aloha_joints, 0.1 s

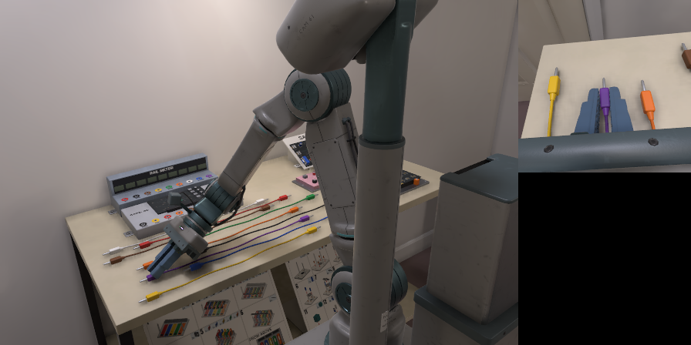R joints -8 14 13 131 80 48 46, 397 308 20, 0 82 -57, 100 0 0, 11. Torso joints 298. Base. Camera -393 517 570, 78 -49 -39, -55 -84 -5
[-0.141, 0.237, 0.234, 2.281, 1.401, 0.839, 0.805, 0.10, 0.298, 0.000, 0.000, 0.000]

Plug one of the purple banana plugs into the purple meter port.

[-0.147, 0.207, 0.229, 2.259, 1.336, 0.843, 0.860, 0.00, 0.298, 0.000, 0.000, 0.000]
